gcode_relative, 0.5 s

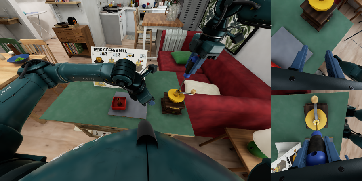R 467 -205 1163, 0 8 -100, -99 -16 -1, 32. L 363 -36 1055, 23 -45 -86, -89 -46 0, 40. Base. Head 5 48. Camera 107 7 1395, 67 6 -74, 9 -100 0

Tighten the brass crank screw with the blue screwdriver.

T1 G91 G1 X1.8 Y-0.8 Z-0.2 A0.3 B0.6 C-59.6 S0.0
